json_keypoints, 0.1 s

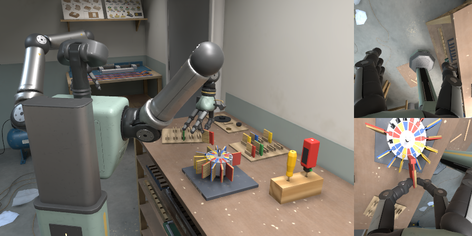R 253 -448 205, -12 7 -99, -78 61 14, 2, tips 0 -8 145, 23 104 128, 0 12 147, -23 104 128. L 606 236 279, 0 0 -100, 0 -100 0, 126, tips 0 76 145, 23 -74 147, 0 -74 147, -23 -74 147. Base. Camera -881 -491 678, 93 13 -35, 14 -99 -1
{"right": {"points": [267.5, -457.0, 323.5, 261.7, -455.2, 203.1, 244.2, -441.5, 206.3], "thumb": [0.0, -7.9, 144.6], "index": [23.0, 103.8, 128.0], "middle": [0.0, 12.2, 146.8], "ring": [-23.0, 103.8, 128.0]}, "left": {"points": [605.3, 235.7, 398.9, 605.5, 162.7, 278.8, 605.8, 308.8, 278.9], "thumb": [0.0, 75.7, 144.9], "index": [23.0, -74.1, 146.5], "middle": [0.0, -74.1, 146.5], "ring": [-23.0, -74.1, 146.5]}, "base": [0.0, 0.0, 0.000]}

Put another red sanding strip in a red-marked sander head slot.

{"right": {"points": [268.8, -449.9, 305.1, 262.0, -446.2, 185.0, 246.5, -434.0, 187.9], "thumb": [0.0, 5.3, 137.9], "index": [23.0, 103.4, 128.4], "middle": [0.0, -3.8, 140.2], "ring": [-23.0, 103.4, 128.4]}, "left": {"points": [605.7, 235.0, 398.7, 605.9, 162.0, 278.6, 606.1, 308.1, 278.7]}, "base": [-0.1, -0.1, 0.000]}
